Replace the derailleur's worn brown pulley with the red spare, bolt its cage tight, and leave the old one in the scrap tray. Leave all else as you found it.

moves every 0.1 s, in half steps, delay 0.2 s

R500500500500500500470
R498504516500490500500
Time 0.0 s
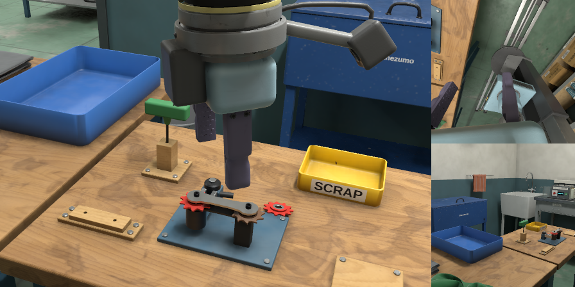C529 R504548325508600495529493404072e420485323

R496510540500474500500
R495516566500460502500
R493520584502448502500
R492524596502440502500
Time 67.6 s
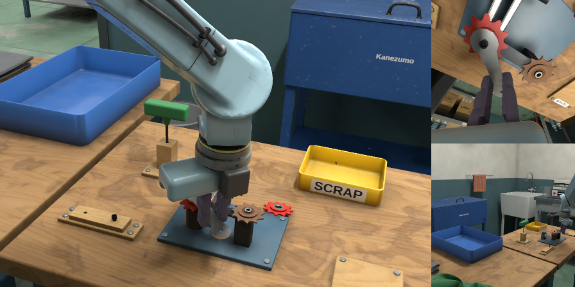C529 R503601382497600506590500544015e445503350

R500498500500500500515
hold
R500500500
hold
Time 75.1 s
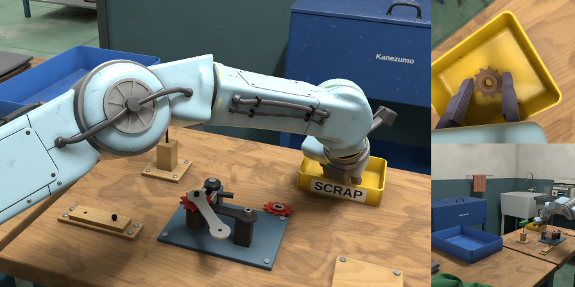C529 R564615429536584541575500434045e474557371

hold
hold
hold
R502500500
R504500498
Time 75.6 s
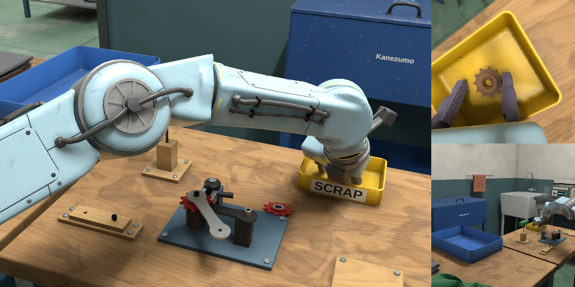C529 R564615429536584541575500434055e474557371

R499490494
R491468491498498500500
R474450483496494504500
R455446467493492505500
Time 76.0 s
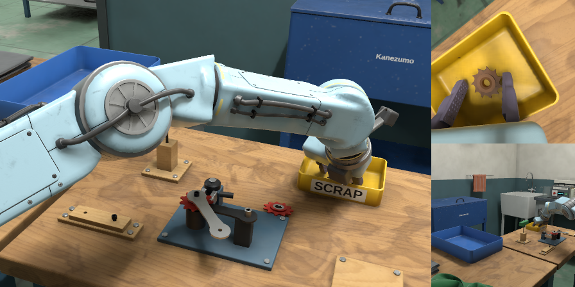C529 R564614428536584541575500434055e474556371

R441456455491490507500
R429484452489488509500
R425508448489486511500
R423518445487486509500
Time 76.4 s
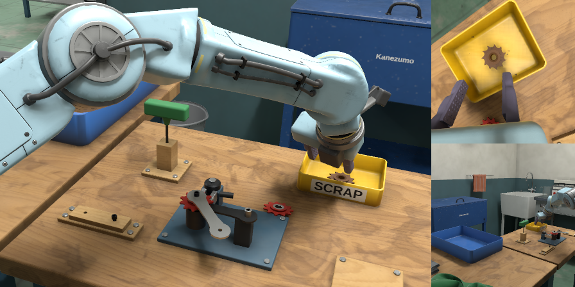C529 R555603422531586540579500439055e467540370

R431520452487488509500
R444518462491490507500
R461514472493494505500
hold
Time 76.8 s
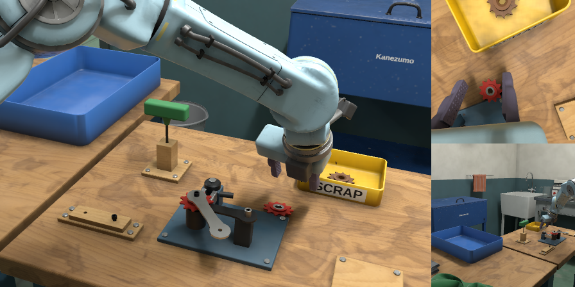C529 R539606410522591534585500447055e458526367

hold
hold
R500500500
R500508500
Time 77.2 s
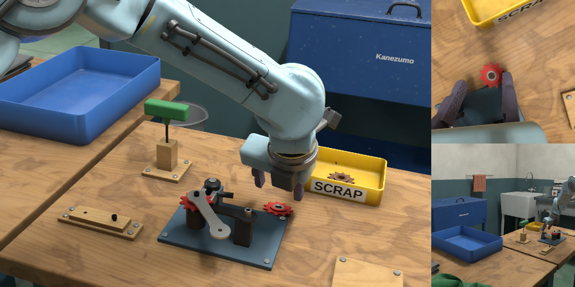C529 R534608407519593532586500449055e456523365

R500518498500498500500
R502528498
R502530498
R500526500
